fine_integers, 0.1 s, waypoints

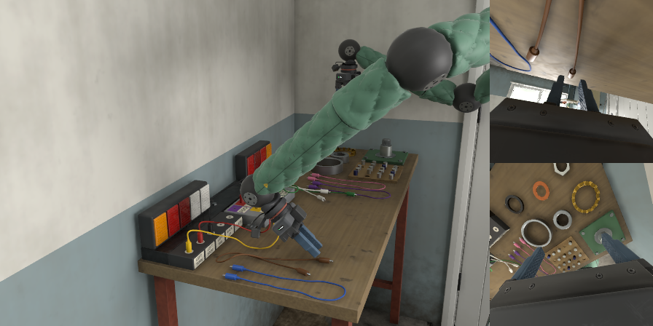R 888 5 255, 0 0 -100, 0 -100 0, 110. L 414 783 38, -61 -37 -70, 52 -85 0, 28. Camera -274 1626 604, 71 -64 -30, -67 -74 -3
88759,520,25523,31389,-2,-32,11000,41383,78261,3801,26189,7327,-10954,2821

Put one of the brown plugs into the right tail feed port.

88692,508,25577,31401,2,-14,11000,40605,77858,2783,26142,7421,-11011,2821
